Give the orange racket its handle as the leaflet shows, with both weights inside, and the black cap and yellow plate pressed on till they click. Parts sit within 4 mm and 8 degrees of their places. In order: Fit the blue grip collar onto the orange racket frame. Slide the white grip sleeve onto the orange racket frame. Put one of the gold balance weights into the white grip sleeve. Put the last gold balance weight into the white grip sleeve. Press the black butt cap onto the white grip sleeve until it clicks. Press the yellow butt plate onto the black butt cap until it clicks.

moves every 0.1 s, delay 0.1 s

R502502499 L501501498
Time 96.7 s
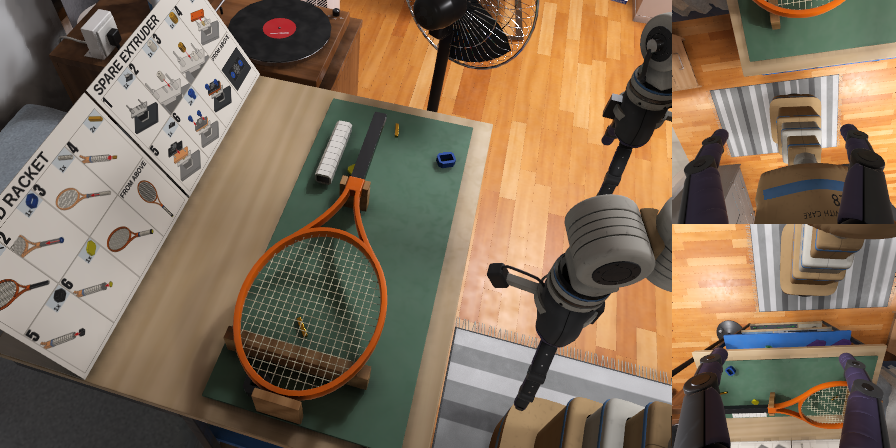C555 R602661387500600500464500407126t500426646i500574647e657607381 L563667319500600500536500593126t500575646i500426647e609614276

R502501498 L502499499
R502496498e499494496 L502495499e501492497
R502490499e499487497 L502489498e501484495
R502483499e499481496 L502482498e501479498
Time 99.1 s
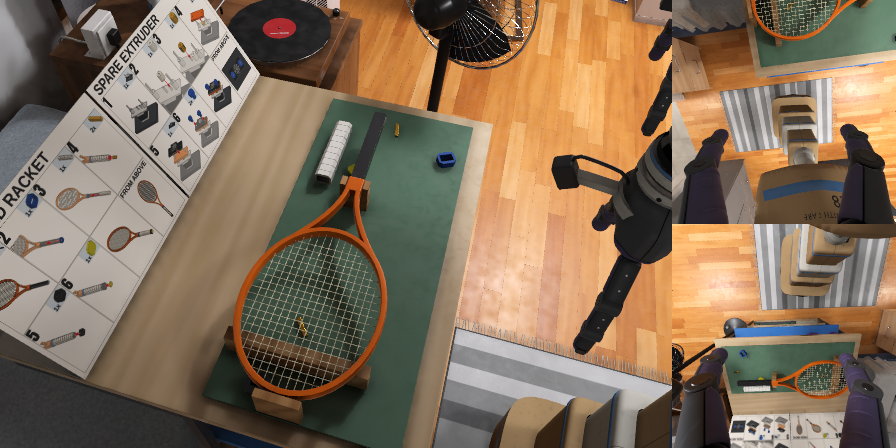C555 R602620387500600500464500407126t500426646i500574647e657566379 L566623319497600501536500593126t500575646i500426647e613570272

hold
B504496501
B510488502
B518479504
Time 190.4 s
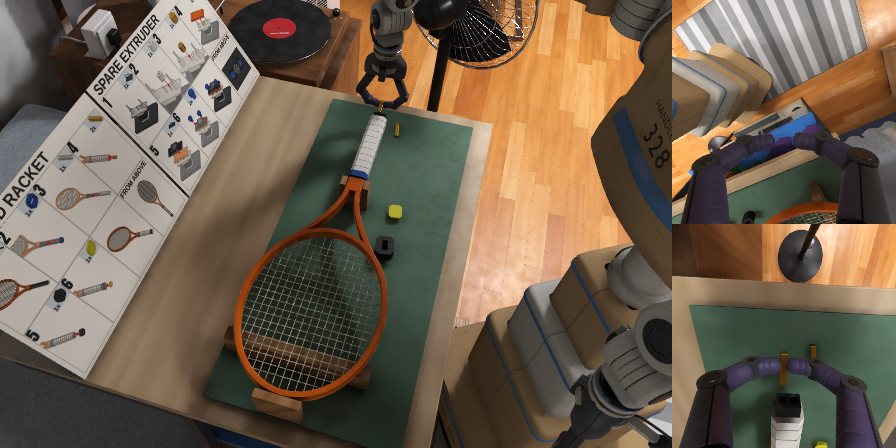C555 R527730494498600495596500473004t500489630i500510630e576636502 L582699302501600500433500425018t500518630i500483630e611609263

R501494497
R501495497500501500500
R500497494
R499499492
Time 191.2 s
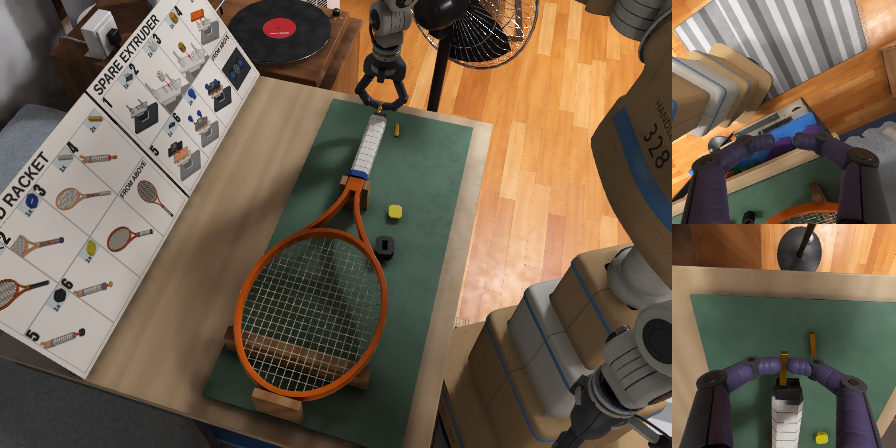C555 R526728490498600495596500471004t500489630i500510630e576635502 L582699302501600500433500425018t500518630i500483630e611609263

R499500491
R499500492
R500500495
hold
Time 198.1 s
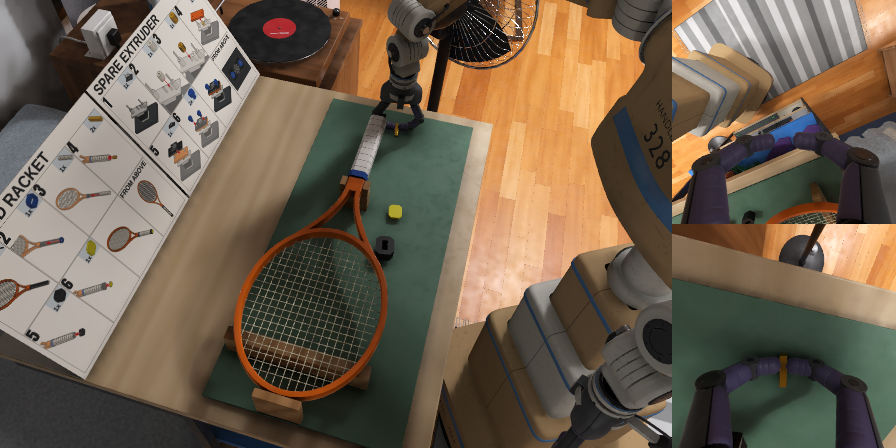C555 R537743488500600499599500489004t500488629i500510629e578641503 L582699302501600500433500425018t500518630i500483630e610609263

R501493500
R501486499t500503499
R501481500e502487503
R500477501500503500500
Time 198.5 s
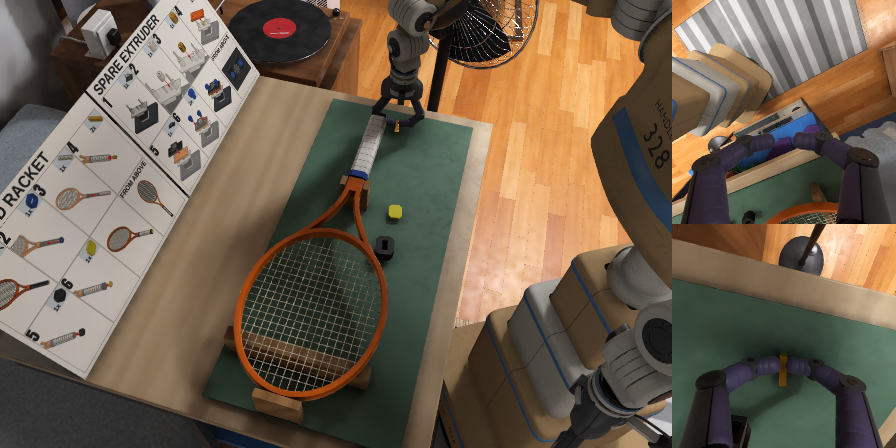C555 R537739489500600499599500489004t500489629i500509630e579639504 L582699303501600500433500425018t500518630i500483630e611609263

R499477503499506500500
R496483507497511500500
R493491510496514501500
R492497508497510501500
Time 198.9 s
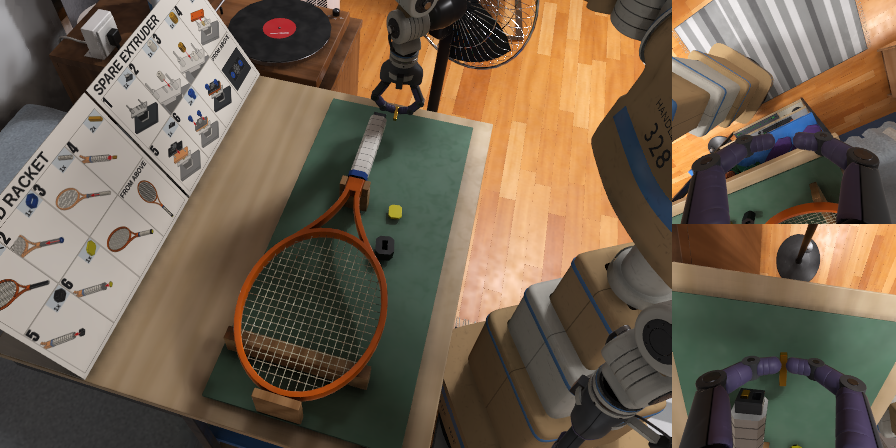C555 R536731491499600497598500478004t500489629i500510630e581635506 L582699302501600500433500425018t500518630i500483630e610609263

R491499504
R491500502
R491500502
hold
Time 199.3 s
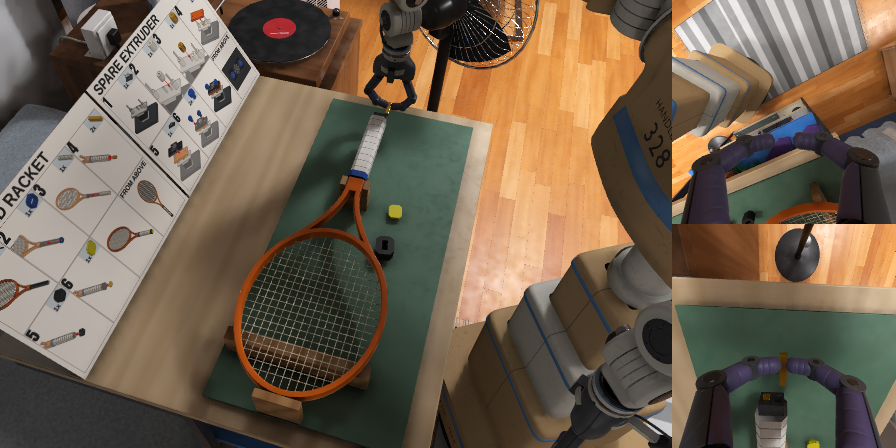C555 R531730493498600495596500472004t500489629i500510630e579636505 L582699302501600500433500425018t500518630i500483630e610609263

R499500500
hold
Ri500495498
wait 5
R501497498
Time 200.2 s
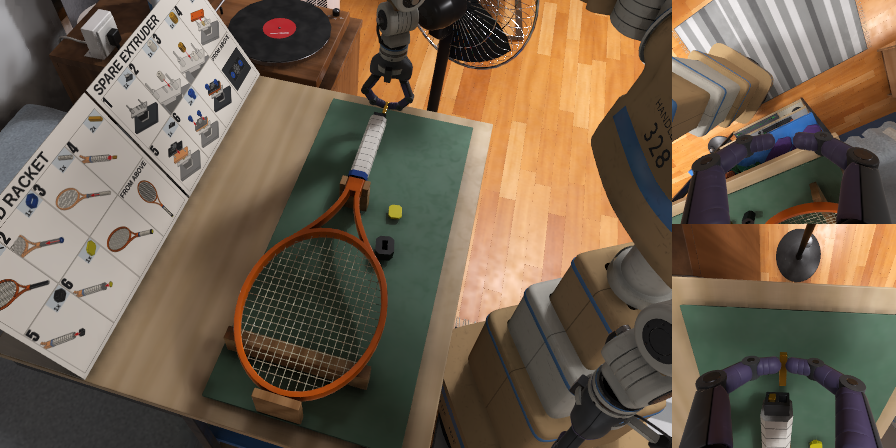C555 R530730493498600495596500472004t500489630i500509630e579636505 L582699302501600500433500425018t500518630i500483630e610609263

R501494496500501500500
R500495493
R500498491
R499500491
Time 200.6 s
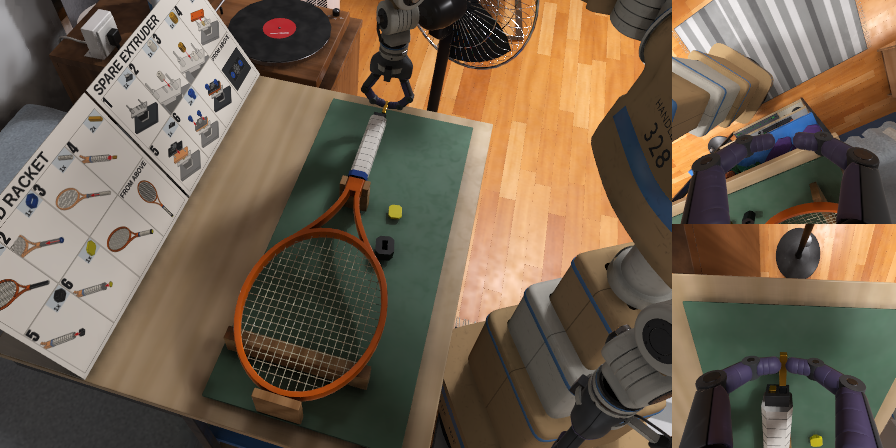C555 R530728491498600495596500471004t500489630i500509630e579635505 L582699302501600500433500425018t500518630i500483630e610609263

R499500491
R499500490
R499501490
R499501491
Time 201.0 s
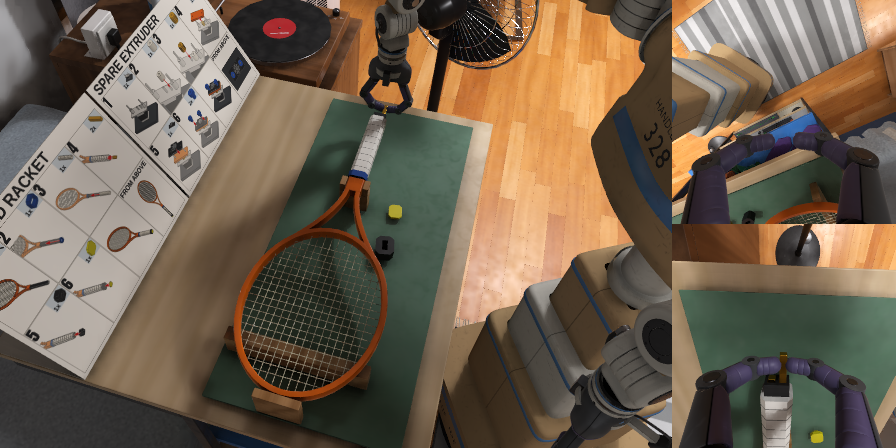C555 R529728488498600495596500471004t500489630i500509630e578635503 L582699302501600500433500425018t500518630i500483630e610609263

R498500491
hold
hold
R501500499499500500500t500502499
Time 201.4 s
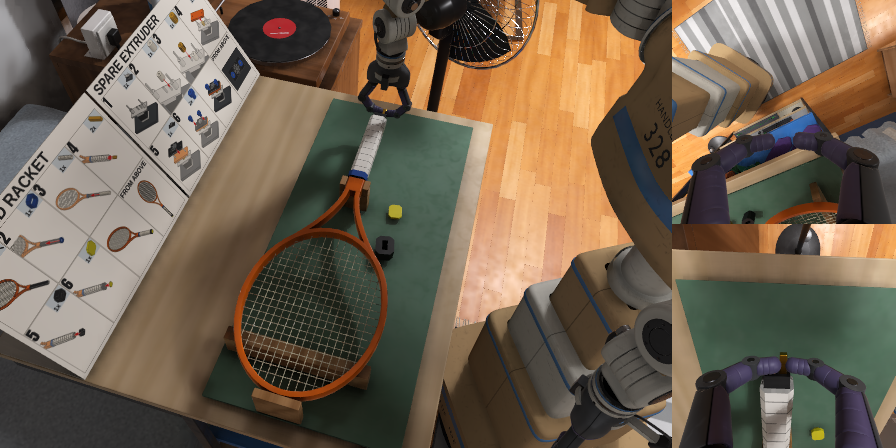C555 R528728485498600495596500471004t500489630i500509630e576635502 L582699302501600500433500425018t500518630i500483630e610609263

Rt500501500i500497498
hold
hold
Ri500498499
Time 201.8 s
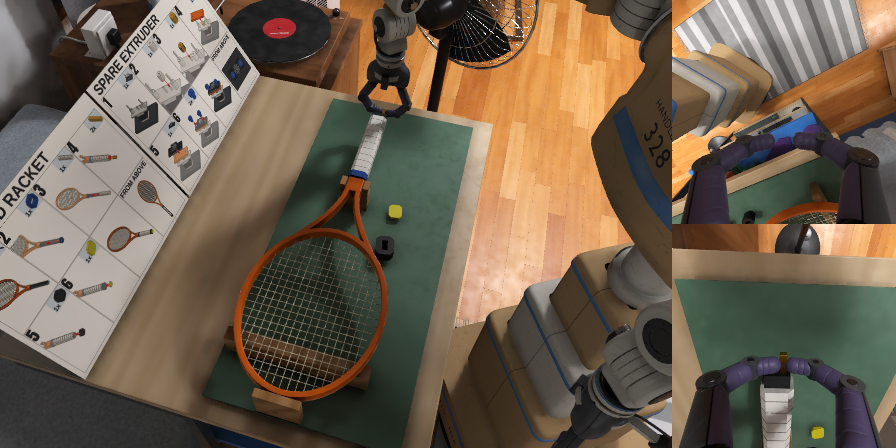C555 R528728485498600494596500471004t500488630i500509630e576635502 L582699302501600500433500425018t500518630i500483630e610609263

Rt500500499i500499500
Rt500498500i500502500
Rt500496500i500504500
Rt500493501i500507500
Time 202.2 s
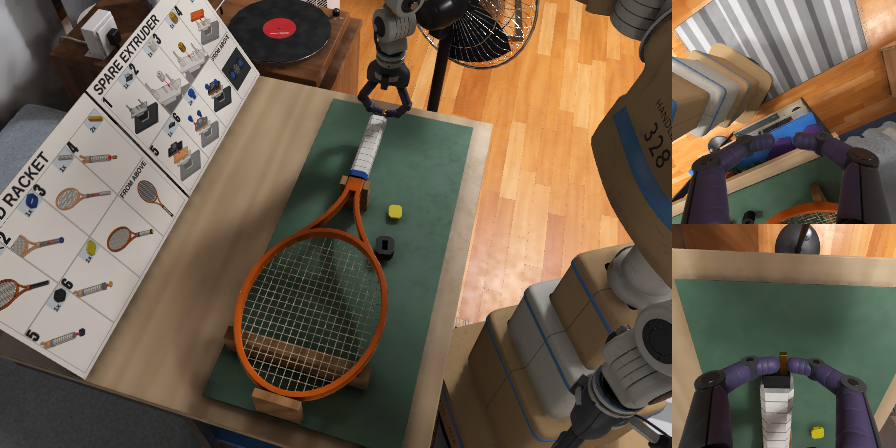C555 R528728485498600494596500471008t500487630i500511631e576635502 L582699302501600500433500425018t500518630i500483630e610609263

Rt500493501
Rt500494500
hold
R503501504
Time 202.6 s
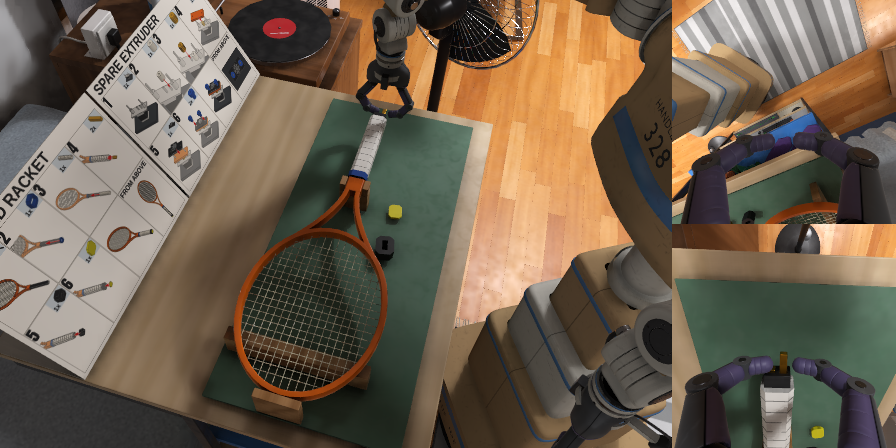C555 R528728485498600494596500471020t500480630i500517631e576635502 L582699302501600500433500425018t500518630i500483630e610609263

R506501513t500501500
R511501515t500503500
R515502508
R515503499t500502500
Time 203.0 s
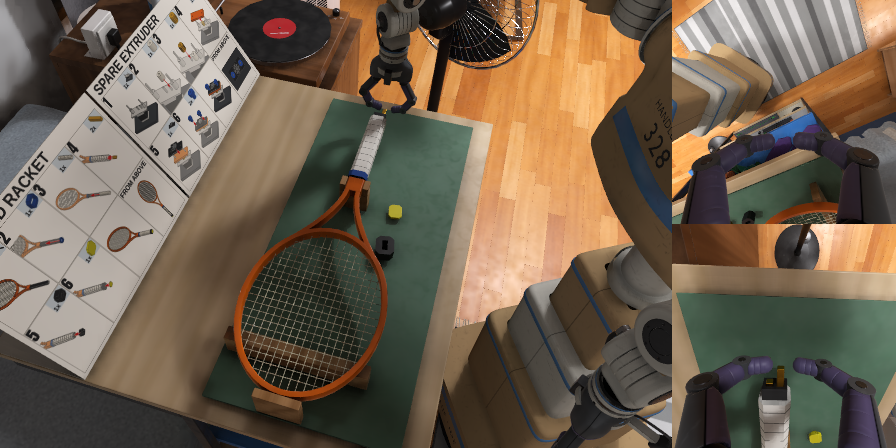C555 R531729490498600494596500471019t500481630i500517631e578635504 L582699303501600500433500425018t500518630i500483630e610609263

R508502493
R502501490
R499501489
R498501489
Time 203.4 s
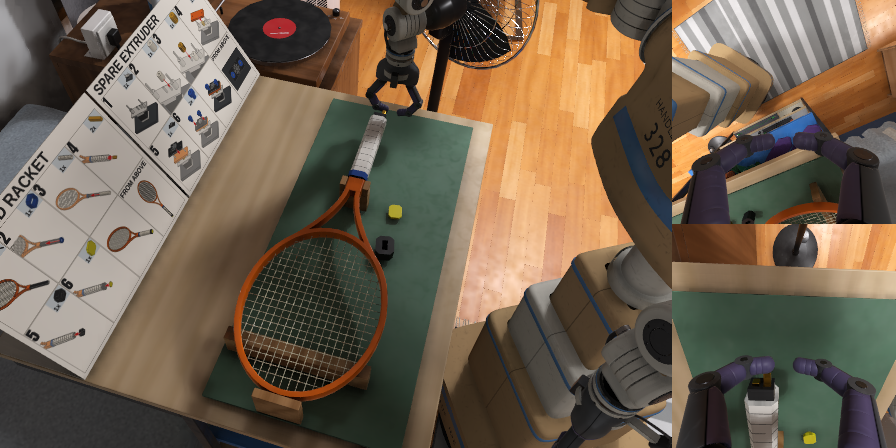C555 R533729487498600494596500471018t500482630i500517631e580635506 L582699302501600500434500425018t500518630i500483630e611609263

R498501489
R499500491
hold
hold
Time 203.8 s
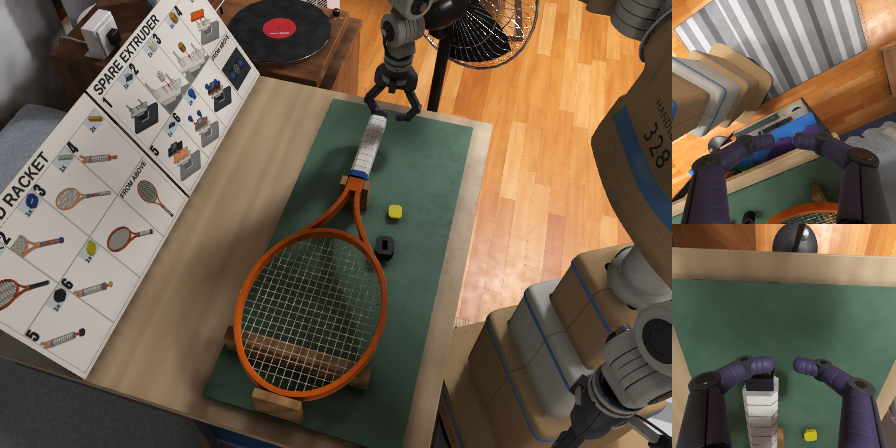C555 R533729484499600494596500471018t500482630i500517631e579636504 L582699303501600500433500425018t500518630i500483630e610609263

hold
Rt500501500
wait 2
R502498504
R504497509
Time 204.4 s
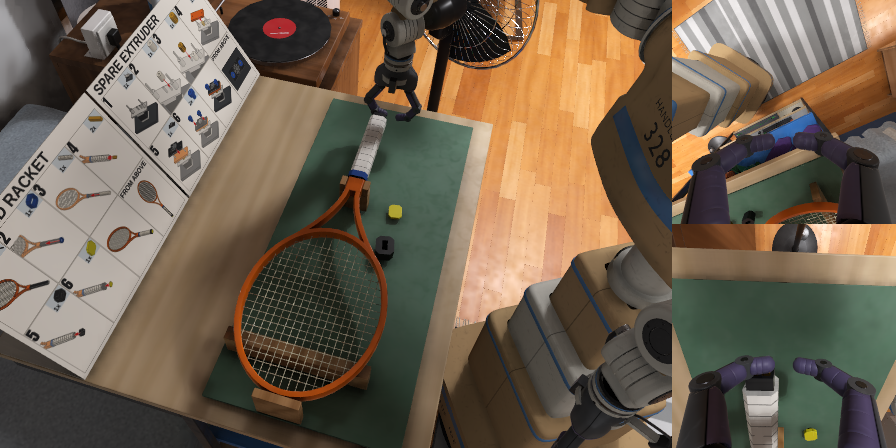C555 R532729484498600494596500471018t500482630i500517631e579636504 L582699303501600500433500425018t500518630i500483630e611609263

R504497508
hold
R501500501
hold
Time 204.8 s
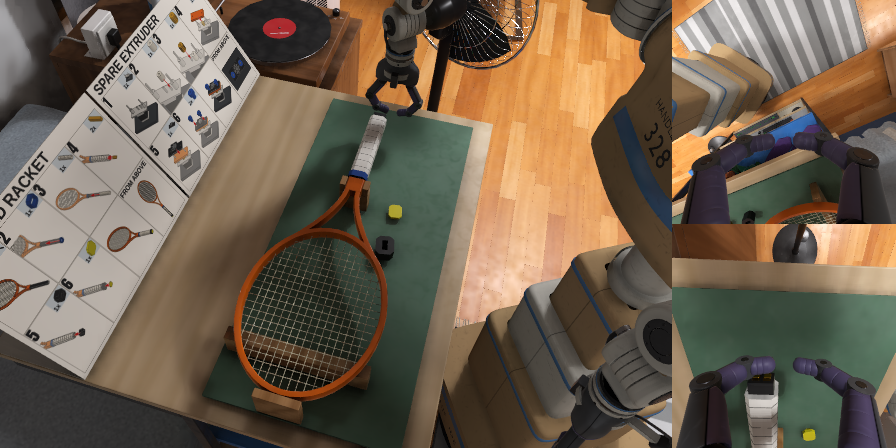C555 R533728486498600494596500471018t500483630i500517631e580635506 L582699302501600500433500425018t500518630i500483630e611609263

Rt500499500
Rt500493506i500507506
Rt500478515i500524515
Rt500460517i500544517
Rt500455510i500548509
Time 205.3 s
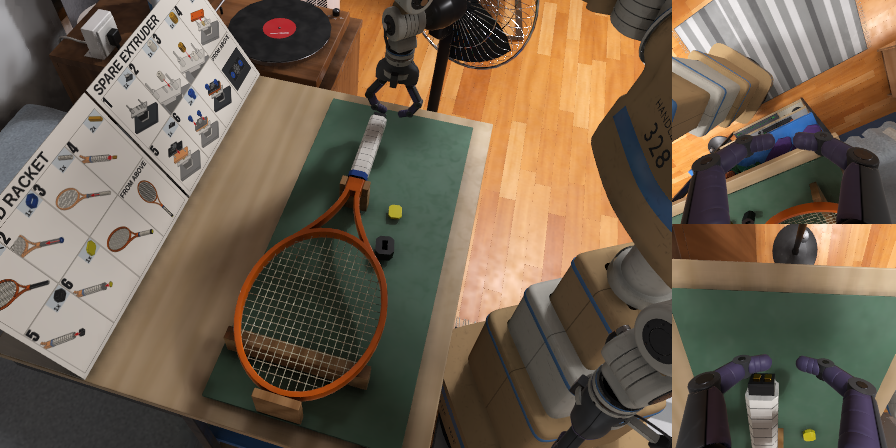C555 R533728487498600494596500471033t500475637i500525638e580635506 L582699302501600500433500425018t500518630i500483630e610609263

Ri500534501
Rt500481498i500517498
hold
Ri500502499
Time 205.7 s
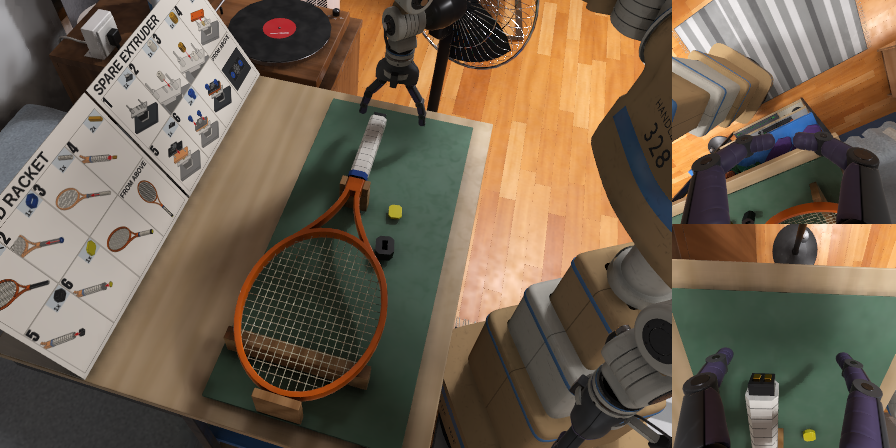C555 R533728487498600494596500471126t500430647i500572647e580635506 L582699302501600500433500425018t500518630i500483630e610609263

R500500498500500501500
R492496493496500508500
R483492488492499516500
R477489482489497523500
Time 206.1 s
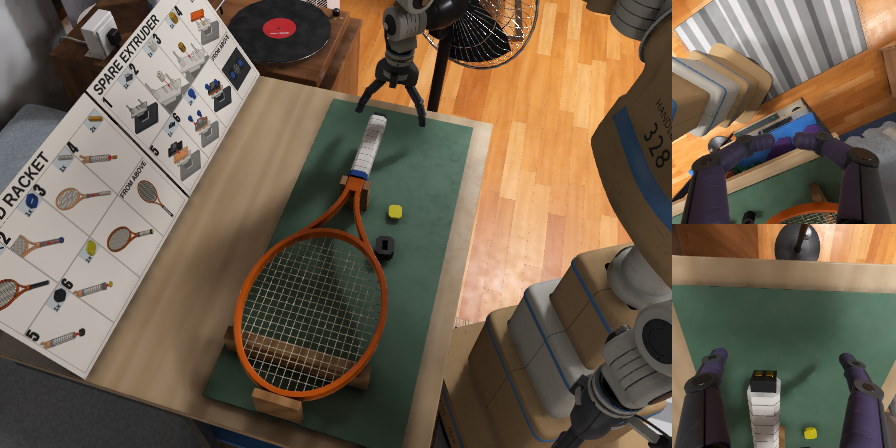C555 R531728485494600492596503471126t500425646i500574647e582635507 L582699302501600500433500425018t500518630i500483630e610609263

R477488475490494527500t500506500i500494500
R489491465497487526500t500512499i500487500
R505496457506481523500t500511499i500488500
R520501450515476521500t500509500i500489500
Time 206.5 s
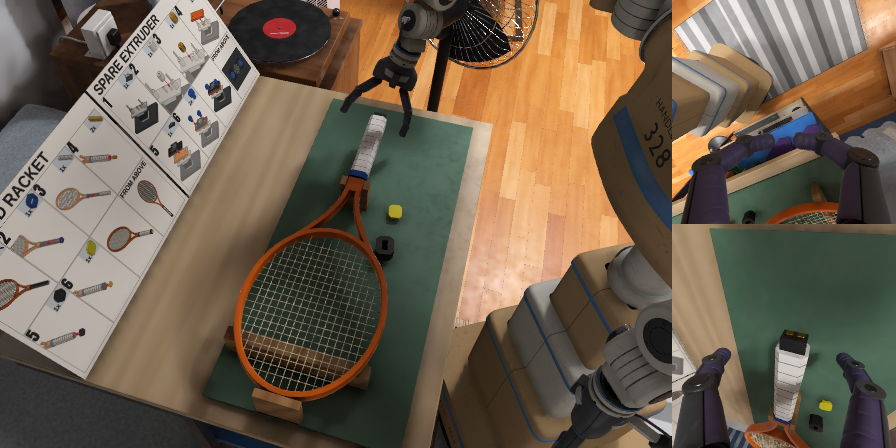C555 R522723475464591479592532479119t500432647i500567647e592636513 L582699303501600500433500425018t500518630i500483630e611609263

R529504447522474519500t500507500i500489500e488505494
R533506446524473518500t500506500i500488500e475507485
R531506449523474517500t500506500i500489500
R523505463517481512500t500506500i500488500
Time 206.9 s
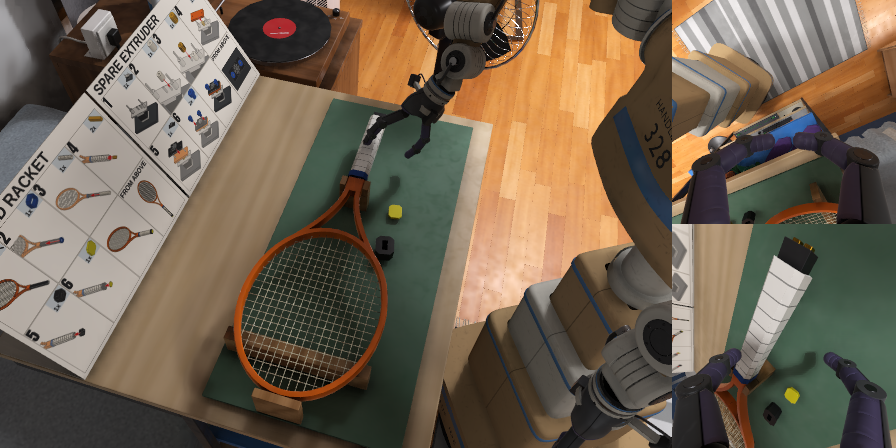C555 R532724454446583486579556524094t500443646i500553647e588639511 L582699302501600500434500425018t500518630i500483630e610609263

R513503480510490507500t500507500i500488500
R508502488507494505500t500508500i500488500
R508503490506495504500t500508500i500495500
R507503489506494503500t500508500i500495500
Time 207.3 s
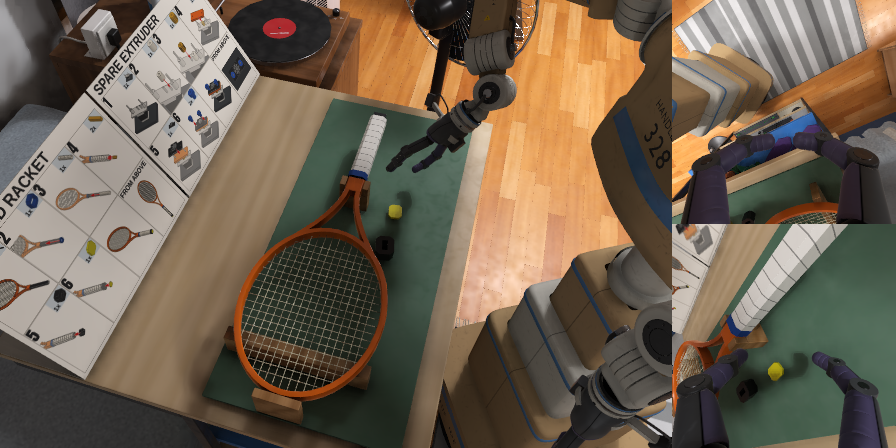C555 R539725443438578490564558549072t500451646i500539647e580644504 L582699302501600500433500425018t500518630i500483630e610609263

R508504489506494503500t500508500
R507504490506495503500t500509500e484505484
R509504486505494503500t500505500i500499500e493517489
R508504486505494504500t500501500i500498500e515534503
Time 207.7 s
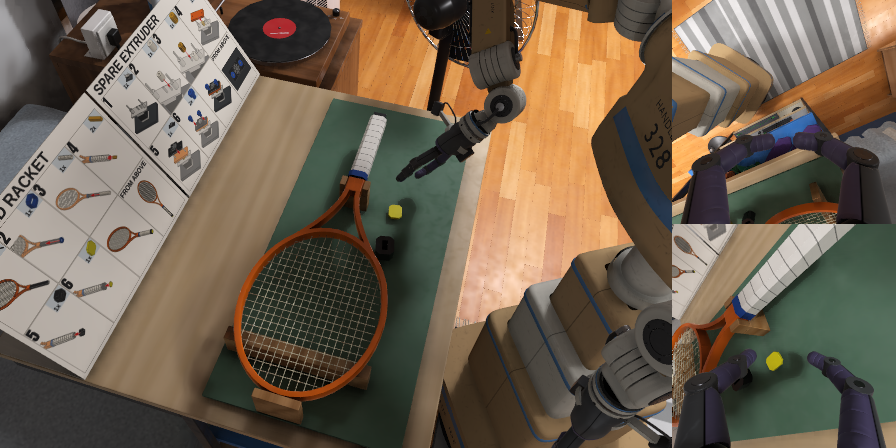C555 R541725438435576491558556559057t500461646i500535647e574646498 L582699302501600500433500425018t500518630i500483630e610609263

R504505487508494504500t500504499i500492499e532548511
R498504488512493505500t500502500i500500499e527545501
R496503483514492505500i500502500
R494503478513492505500
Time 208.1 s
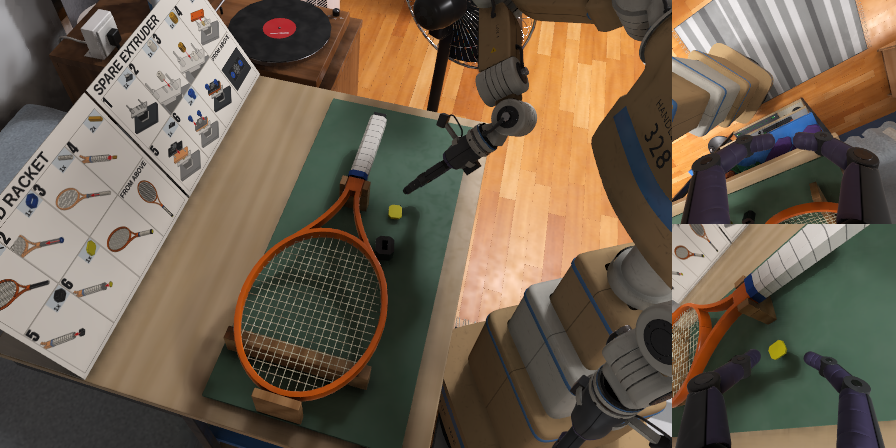C555 R543726432432573494549551571049t500465646i500530646e582663499 L582699302500600500433500425018t500518630i500483630e611609263

R494504476513492505500
R491505468518488507500
R486508455526483509500
R485509451529483509500
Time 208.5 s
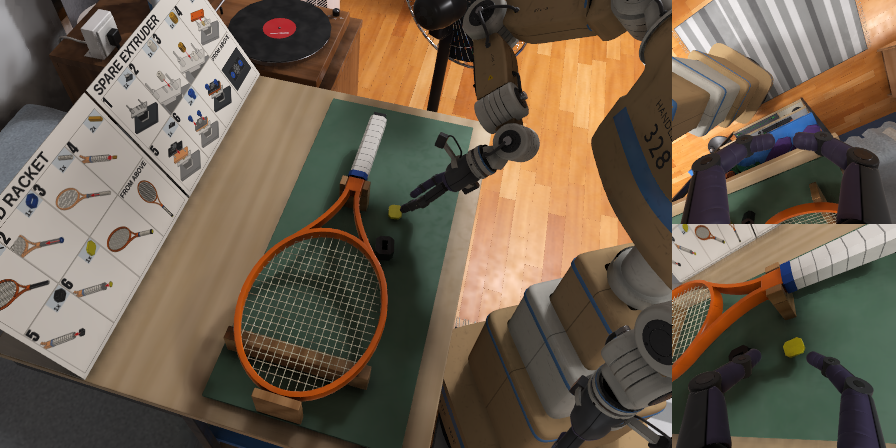C555 R539727421427569500534537586053t500465646i500534647e577673486 L582699302501600500433500425018t500518630i500483630e610609263

R487507456526485507500
R490505468519488506500
R494504481512492504500
R497502491506497502500
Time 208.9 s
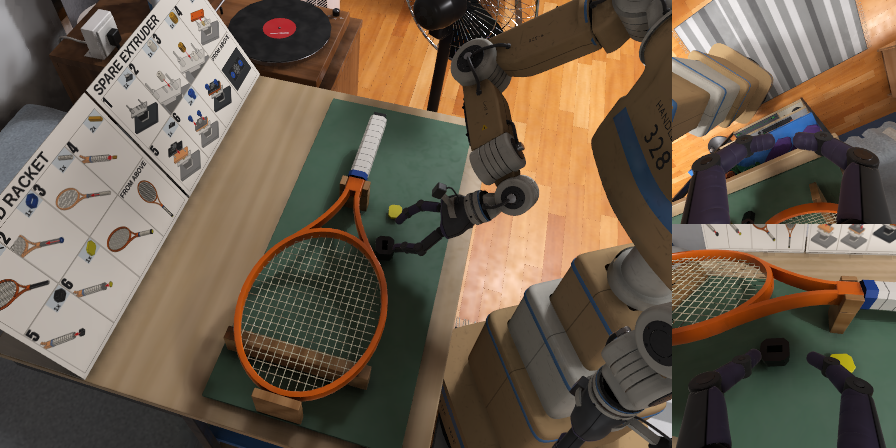C555 R533730403419559506511505599053t500465646i500534647e571679463 L582699302501600500433500425018t500518630i500483630e610609263

R500502497502499500500
hold
R501501501
hold
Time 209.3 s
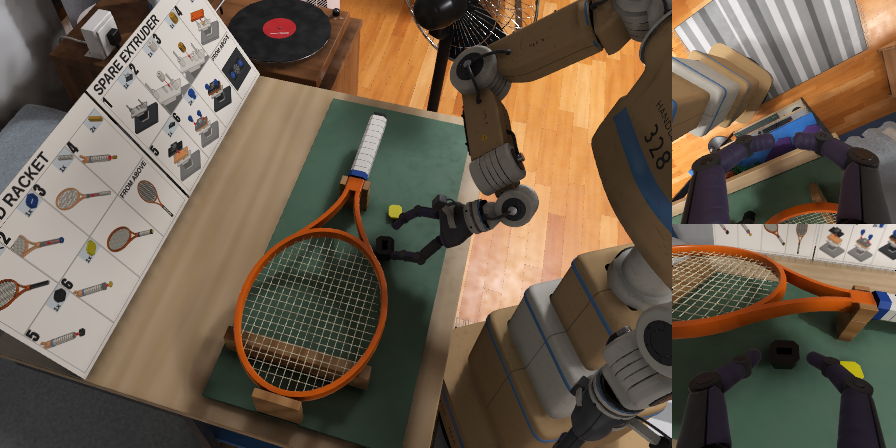C555 R532730401418557507508500600053t500465646i500534647e570679459 L582699302500600500433500425018t500518630i500483630e611609263

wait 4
R500502502
hold
R501502502
hold
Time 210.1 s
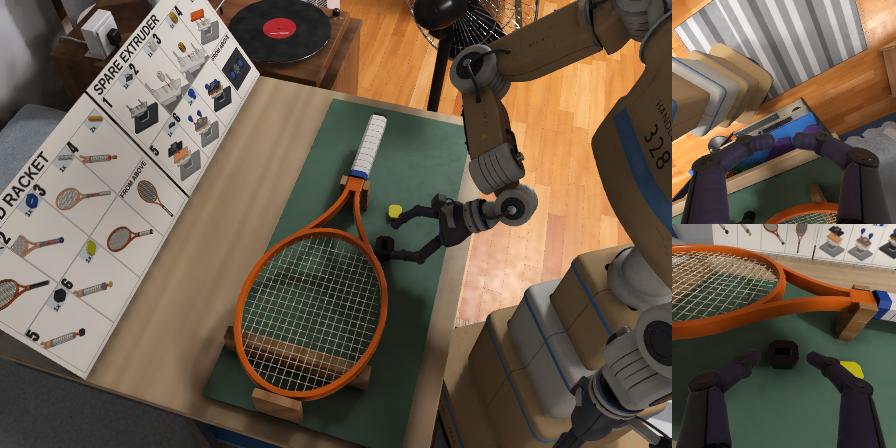C555 R532730402418557507508500600053t500465646i500534647e570679459 L582699302501600500433500425018t500518630i500483630e611609263

hold
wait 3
R497507500
R493512499
R492513499
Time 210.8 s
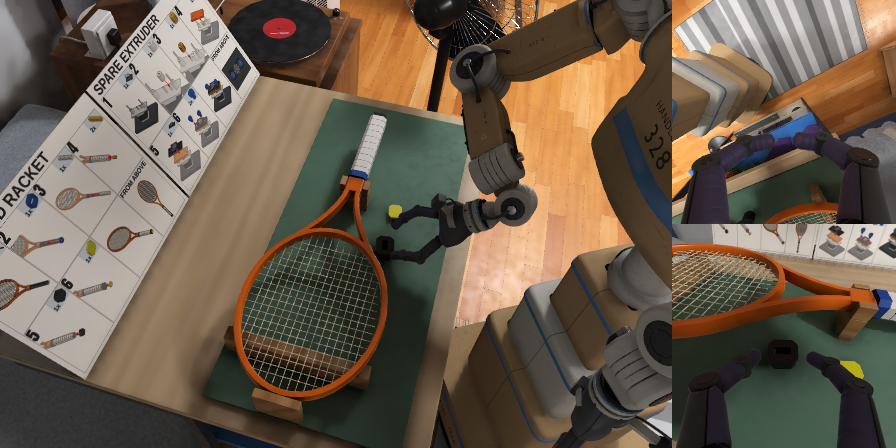C555 R532731402418557507508500600053t500465646i500534647e570678459 L582699302501600500433500425018t500518630i500483630e611609263

R494513500
R494512501
R494511502t500505500i500495500
hold
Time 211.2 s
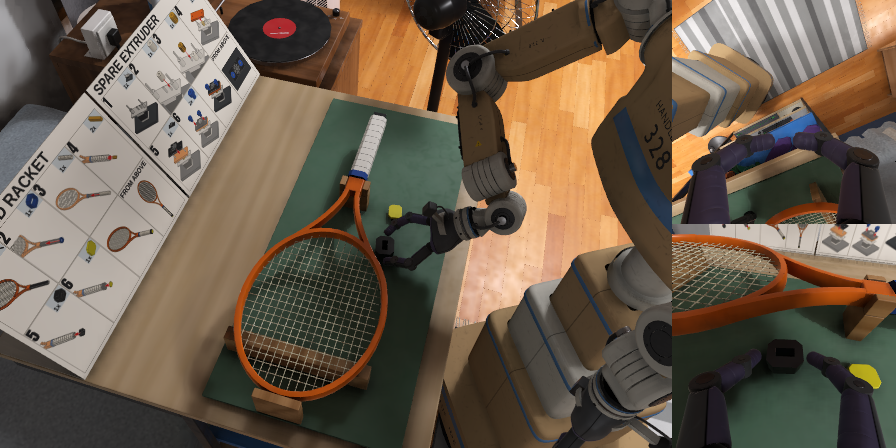C555 R528736401418557507508500600053t500465646i500534647e567676456 L582699302501600500433500425018t500518630i500483630e610609263

Rt500505500i500495500
R501501500t500505500i500495500
Rt500505500i500495500
Rt500502500i500499500
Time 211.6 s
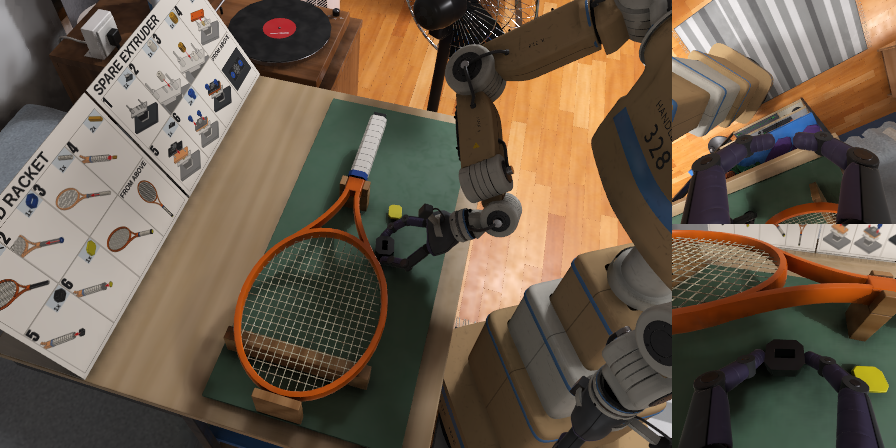C555 R527737401418557507508500600040t500472646i500529647e567675455 L582699302501600500433500425018t500518630i500483630e611609263

Rt500511497i500483495
Rt500523491i500466486
Rt500531486i500455477 L499502501
R501496501i500457478 L489508504503500503500
R501488501t500530487i500456478 L477516508506501506500
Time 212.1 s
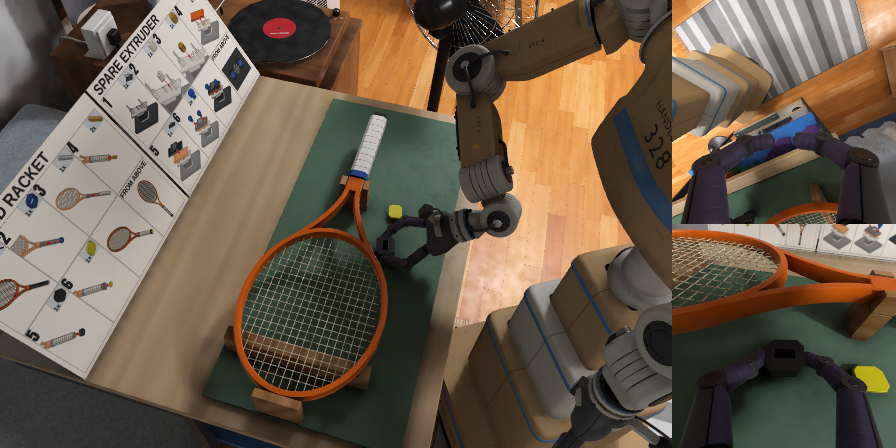C555 R527738401418557507508500600036t500474646i500527646e567675455 L582700302501600500434500425018t500518630i500483630e610609263

R502479504t500525490i500463484 L465524511508502509500
R503473511t500518494i500471490 L456530514510502511500
R507479529499501500500t500517495i500474491 L451533515511502512500
R510491546496502499500t500520493i500469488e507488548 L450533515511502512500
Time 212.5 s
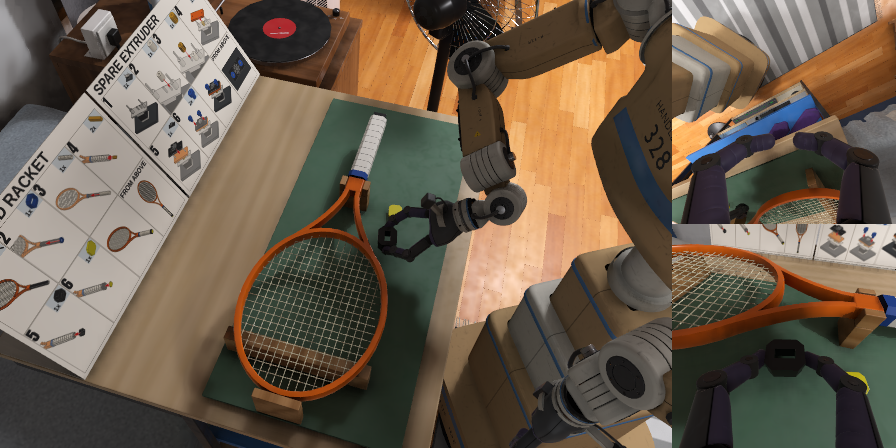C555 R528729403419558507508500600036t500474645i500527646e569677461 L568709307490599511432501427018t500518630i500483630e607618262

R512498555488506496500t500523491i500465485 L450534515511502513500
R512501554479511492500t500527489i500462482 L451532515511501513500e491530509
R512502550473515488500t500529487i500458479 L455531513510501513500
R511502547470516487500t500531486i500457478 L458529512510502512500
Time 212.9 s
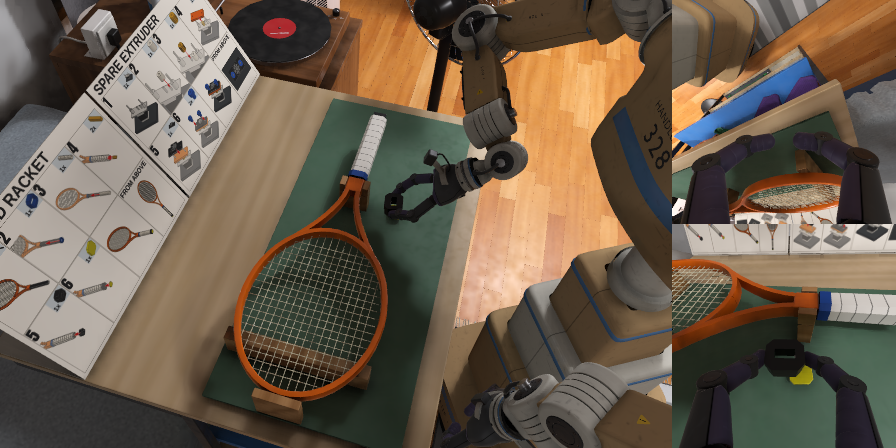C555 R532727423423564503517515597036t500474646i500527646e574670483 L547722313476594526430502429018t500518630i500483630e603631265

R511502547468517486500e548475557 L464526511509501510500
R512502550467518485500t500530487 L469525509507501509500
R514504553468520482500 L475523507506501508500
R513503552468521481500 L482520505505500506500
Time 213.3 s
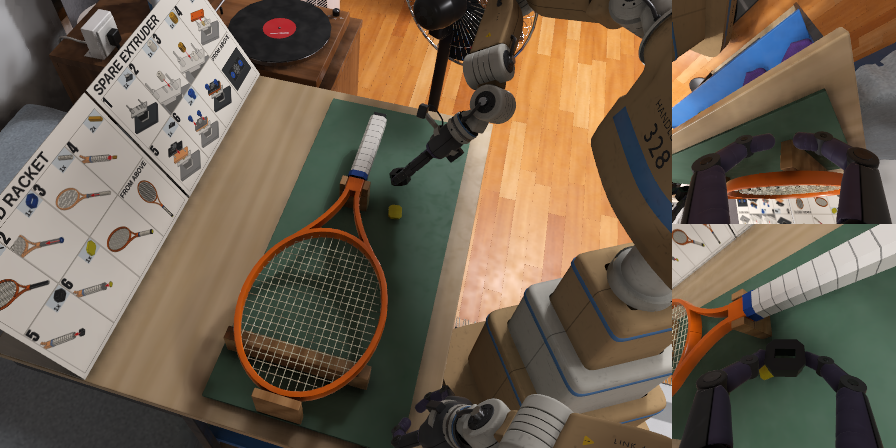C555 R536727442437577489546548575035t500475645i500527646e592659508 L530733318465586538428501431018t500518630i500483630e599644272

R512502551470522479500 L490516503503500504500
R512501553472523477500 L495514502
R513501552474524475500 L499513500
R512502552476524474500 L501512500
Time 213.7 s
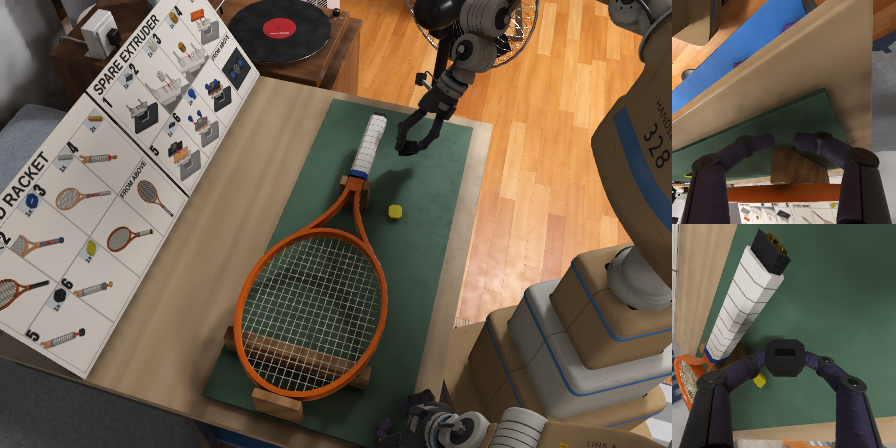C555 R541728463455584471578553532035t500475645i500527646e604637518 L525740319461582542427501431018t500518630i500483630e598652276

R512502552477524472500 L501509499
R512503552477523471500
R501505542481519476500
R487508530486515482500 Lt500499500i500503500
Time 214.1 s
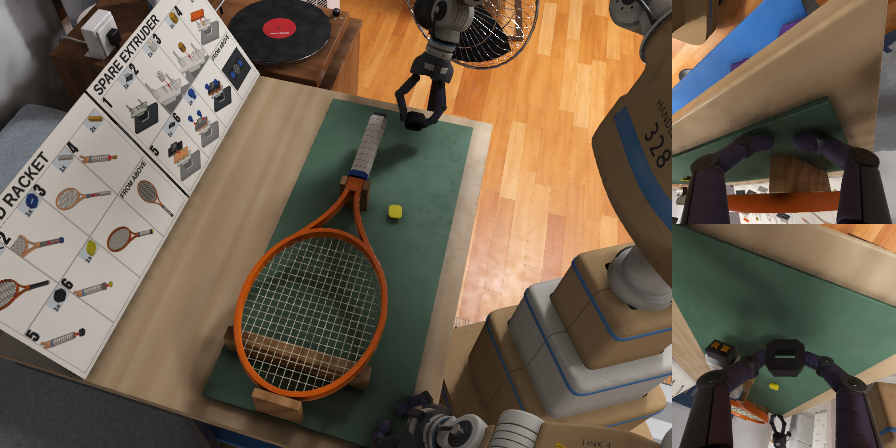C555 R546728485476586454597521488035t500475645i500527646e606631519 L525742319460582542427500431018t500517629i500483630e598654278

R474510514492509489500 Lt500497499i500506498
R466511500496504495500 Lt500495498i500510496
R470508494 Li500508497
R480504495 Lt500497500i500504499
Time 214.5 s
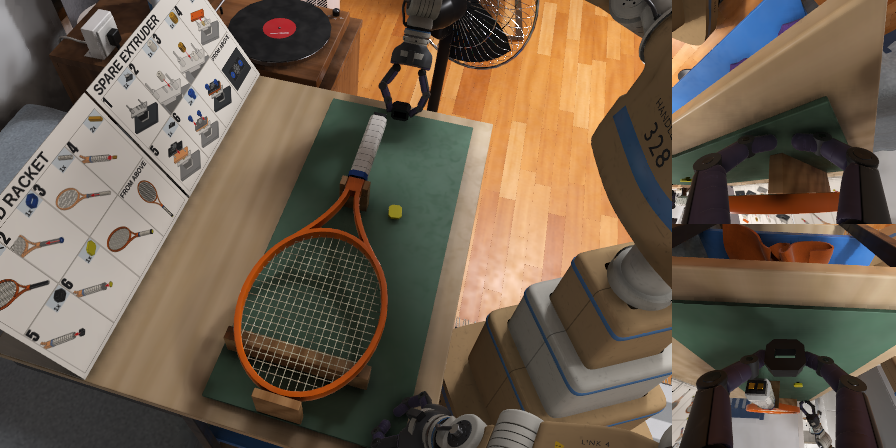C555 R537732494483582445596500471035t500475645i500527646e595647513 L524742319460582541428500431012t500515628i500487628e598654278

R489502499t500527489i500460481 Lt500504504i500493504
R491501501501499500500t500523491i500465485 Lt500505504
R493499501t500517495i500473491 Lt500505504
R496499500t500514496i500478493 Lt500505504i500495502
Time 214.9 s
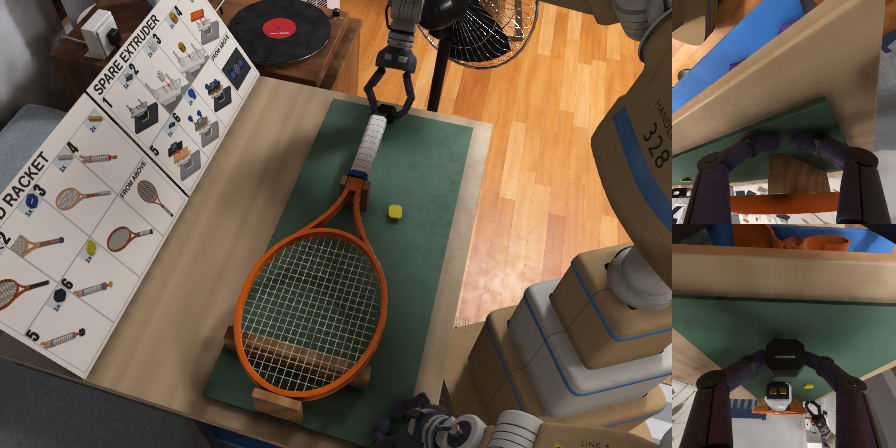C555 R530733493484582445596500472035t500475645i500527646e584651505 L524742319460582542427499431012t500515628i500487629e598654277

Rt500515495i500476492 Li500495502
Rt500516495 Lt500505504i500494502
Li500494503
Lt500506505
Li500495503
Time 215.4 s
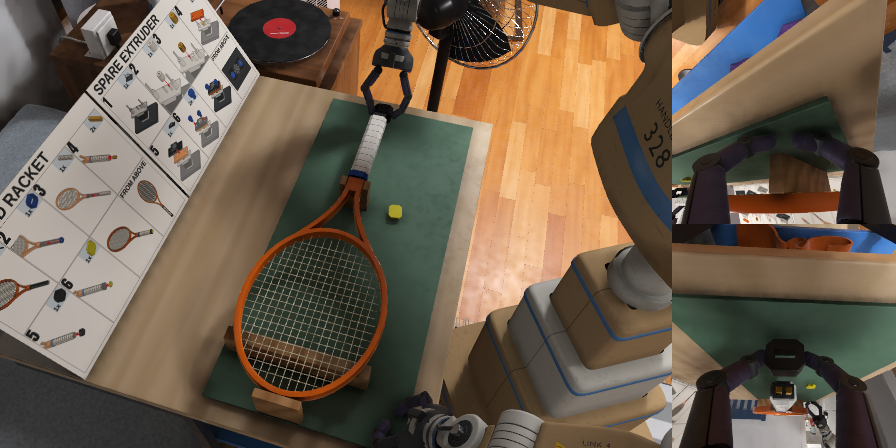C555 R529733494484582445596500472036t500474646i500527646e581651503 L524742319460582542427500431016t500516629i500484629e598654277

hold
R502500498 Li500495503
R502499497 Lt500507505
Li500495504
hold
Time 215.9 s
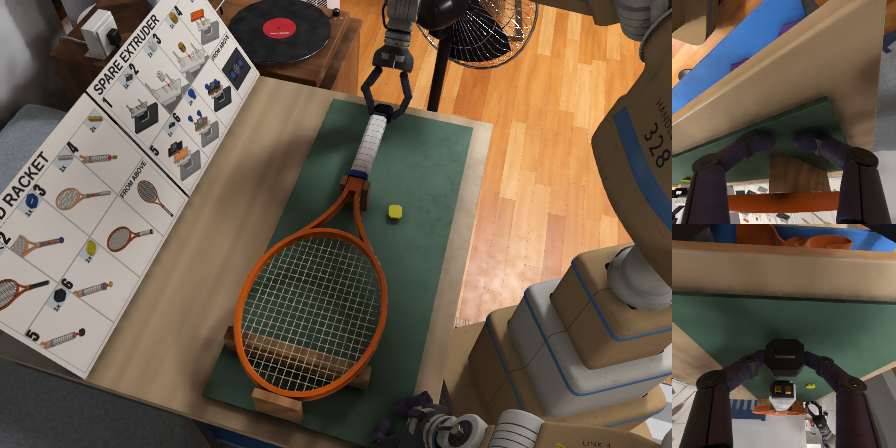C555 R529732493484582445596500472036t500474646i500527646e582651504 L525742319460582542427500431016t500516629i500484630e598654277

Li500494504
R501500498 Lt500507505
Lt500508505
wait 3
R501493496500501500500 Li500493504
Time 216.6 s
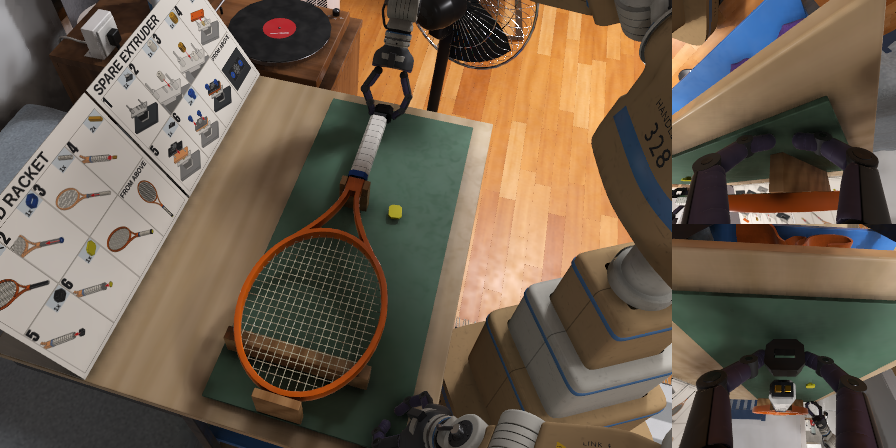C555 R529732493484582445596500472036t500474646i500527646e582651504 L525742319460582542427500431016t500517630i500484630e598654277

R500486493499502500500e514490512 Lt500509505
R499485492 Lt500509506
R499488491499501501500
R499492491
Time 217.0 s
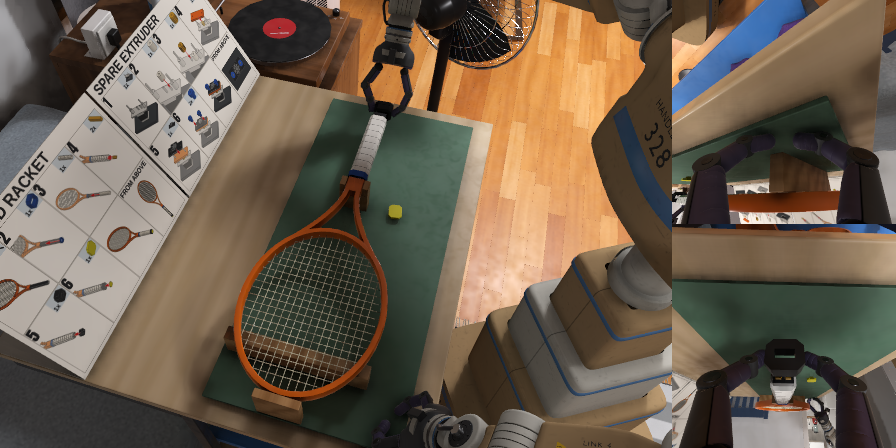C555 R528728491483582445595500470036t500474646i500527646e586649508 L525742319460582542427500431018t500517630i500483630e598654277

R499497491
R499500491
R498500491
R499500491500501500500
